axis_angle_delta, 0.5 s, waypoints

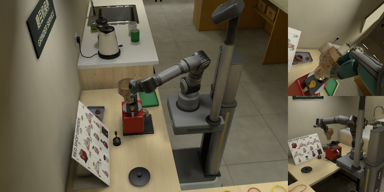R 410 117 368, 13 -29 -95, 37 -87 32, 0, tips 13 36 104, 19 45 105, 6 45 106. Base. Camera 433 1270 1252, -6 -78 -62, -100 8 -1

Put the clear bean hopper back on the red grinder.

position: -0.8 -5.8 -2.1; rotation: -0.04 0.00 -1.00 12.6; thumb: 0.6 4.0 -3.0; index: -0.5 -2.2 -1.3; middle: -0.3 -2.5 -1.8
base: 0.0 0.0 0.0
